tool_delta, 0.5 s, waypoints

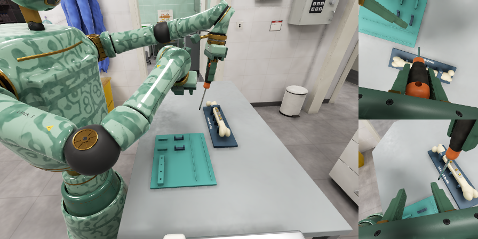R 6 275 621, 12 71 70, 99 0 -17, 50. L 112 241 679, -13 99 -5, -10 4 99, 33. Base. Camera 1345, -2 54 84, 100 3 0

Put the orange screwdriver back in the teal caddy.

R501500500500499500500 L554516531530529412467 B500500500
